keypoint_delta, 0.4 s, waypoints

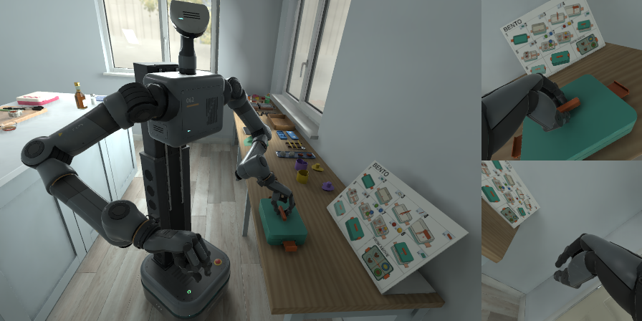R -52 469 339, 54 75 -38, 80 -60 -5, 0, tips 17 35 123, 24 58 125, 6 44 75, -13 40 66. L 218 598 729, 9 97 -23, -100 8 -6, 17, tips 18 -32 122, 25 -66 124, 6 -66 123, -14 -42 57. Base. Camera 669, 4 46 89, 100 -8 0

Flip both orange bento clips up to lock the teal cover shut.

R517501509489512508511497508t500488500i501511500m500500500r500500500 L501477500495500501504500501t500504500i500498500m500497500r500501502 B500500500
